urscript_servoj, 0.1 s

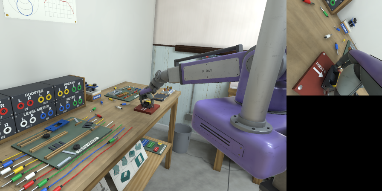R joints -9 73 75 12 -35 -46, 687 119 43, 17 -22 -96, 76 65 -1, 29, tips 14 12 122, 15 79 123, 7 33 70, -8 29 64, -17 31 56. Torso joints 701. Base. Camera -312 568 466, 87 -37 -32, -38 -92 5
servoj([-0.1488, 1.2791, 0.075, 0.2182, -0.6138, -0.7945])
rq_move(177)
set_thumb([0.014, 0.012, 0.122])
set_index([0.015, 0.079, 0.123])
set_middle([0.007, 0.033, 0.070])
set_ring([-0.008, 0.029, 0.064])
set_little([-0.017, 0.031, 0.056])
set_torso([0.701])
set_base([0.000, 0.000, 0.0000])

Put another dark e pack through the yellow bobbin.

servoj([-0.1391, 1.2807, 0.078, 0.2274, -0.6172, -0.8087])
rq_move(218)
set_thumb([0.014, 0.021, 0.120])
set_index([0.016, 0.067, 0.122])
set_ring([-0.008, 0.029, 0.063])
set_little([-0.016, 0.031, 0.057])
set_base([0.000, 0.000, -0.0004])
